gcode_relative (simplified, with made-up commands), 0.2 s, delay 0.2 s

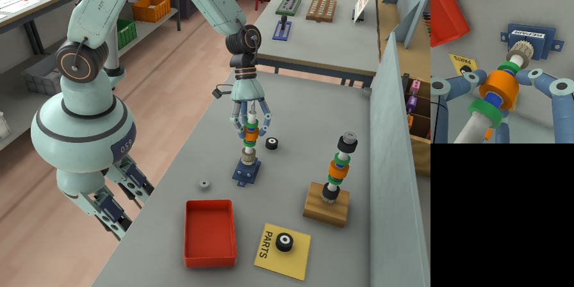R 474 21 154, 26 -42 -87, 51 82 -24, 43, tips 0 -31 147, 24 14 146, -26 15 147. Base. Camera 621 -718 745, -25 72 -65, 94 33 1

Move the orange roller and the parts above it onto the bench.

G91 G1 X0.1 Y-0.2 Z16.0 A0.0 B0.0 C0.0 S27.6
